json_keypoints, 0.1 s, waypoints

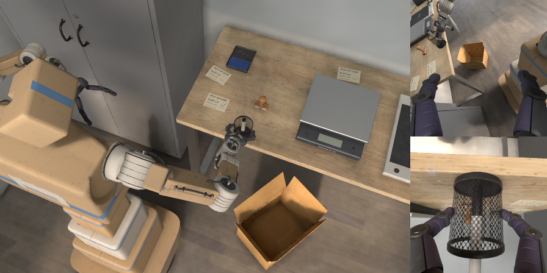R 513 -457 931, 82 0 -57, 0 100 0, 72, tips 0 -47 146, 0 42 146. L 292 62 1124, -7 -78 -62, -90 32 -30, 126, tips 0 75 146, 0 -74 147. Camera -321 -661 2439, 43 20 -88, 38 -92 -2
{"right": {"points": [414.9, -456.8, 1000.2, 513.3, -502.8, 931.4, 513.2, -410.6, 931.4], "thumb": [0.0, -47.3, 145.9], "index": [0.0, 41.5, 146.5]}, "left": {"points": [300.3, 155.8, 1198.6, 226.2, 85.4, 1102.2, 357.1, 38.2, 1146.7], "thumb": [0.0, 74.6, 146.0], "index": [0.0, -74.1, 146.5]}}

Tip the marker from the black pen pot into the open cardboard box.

{"right": {"points": [414.6, -456.0, 1001.1, 513.0, -494.5, 932.5, 513.0, -417.3, 932.5], "thumb": [0.0, -31.9, 145.0], "index": [0.0, 19.6, 142.6]}, "left": {"points": [300.1, 155.5, 1198.8, 226.0, 85.0, 1102.4, 356.9, 37.9, 1147.1]}}
